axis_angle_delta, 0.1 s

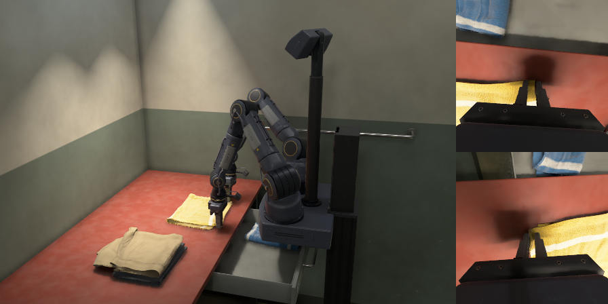R 400 -220 836, 0 18 -98, 0 98 18, 10. L 364 46 835, 0 -3 -100, 0 100 -3, 15. Base. Camera -194 1737 1768, 27 -91 -32, -96 -28 -2

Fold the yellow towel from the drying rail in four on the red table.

right position: 0.0 0.1 -0.1; rotation: -0.92 0.40 0.00 0.5; gripper: 0.7
left position: -0.1 -0.4 -0.2; rotation: 0.99 -0.13 0.00 0.5; gripper: 0.9
base: 0.0 0.0 0.0
